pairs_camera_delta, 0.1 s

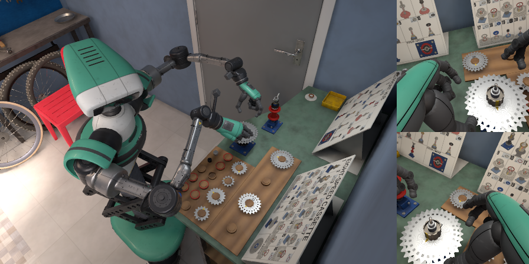R 166 0 1106, 32 26 91, 88 28 -38, 76, tips 14 -6 123, 20 103 125, 4 68 118, -10 40 66, -22 39 59. L 220 -81 1172, -9 89 44, -88 -28 38, 40, tips 16 -9 117, 15 -85 118, 6 -43 75, -9 -40 66, -21 -39 60. Base. Camera 995, -10 -66 -74

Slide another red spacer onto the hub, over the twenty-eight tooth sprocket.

R: rotation rx=-0.1 ry=+0.0 rz=-0.1 grip=+20 thumb thumb_x=+2 thumb_y=-6 thumb_z=+0 index index_x=+3 index_y=+3 index_z=+0 middle middle_x=+2 middle_y=+35 middle_z=+7 ring ring_x=+0 ring_y=+0 ring_z=+0 little little_x=+0 little_y=+0 little_z=+0 | L: position x=+0 y=+0 z=-1 grip=-1 thumb thumb_x=+0 thumb_y=+0 thumb_z=+0 index index_x=+0 index_y=+1 index_z=+0 middle middle_x=+0 middle_y=-1 middle_z=+1 ring ring_x=+0 ring_y=+0 ring_z=-1 little little_x=+0 little_y=+0 little_z=+0 | base forward=+0 left=+0 turn_left=+0.0
